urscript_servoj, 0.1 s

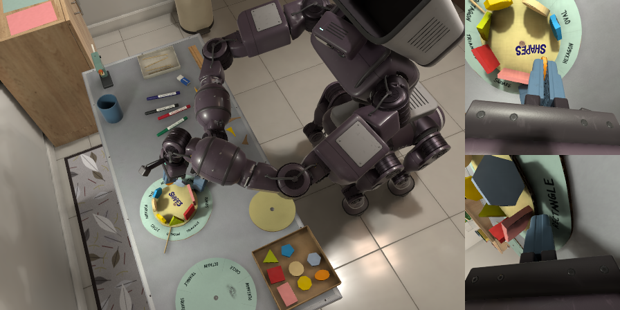R joints 122 38 -78 81 -134 49 -39, 876 110 19, 58 41 -70, -58 -40 -71, 0. L joints 122 43 -53 65 58 -90 -135, 955 97 120, 34 3 -94, 4 -100 -2, 3. Torso joints 24. Camera 933 771 1260, -14 -50 -85, -92 38 -7
servoj([2.1277, 0.6593, -1.3689, 1.4210, -2.3449, 0.8616, -0.6730]) # right
rq_move(255) # right
servoj([2.1320, 0.7511, -0.9188, 1.1284, 1.0058, -1.5696, -2.3498]) # left
rq_move(246) # left
set_torso([0.024])

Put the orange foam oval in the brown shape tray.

servoj([2.1277, 0.6581, -1.3709, 1.4183, -2.3402, 0.8630, -0.6765]) # right
servoj([2.0974, 0.8814, -0.9060, 1.3022, 1.0352, -1.6600, -2.3669]) # left
rq_move(255) # left
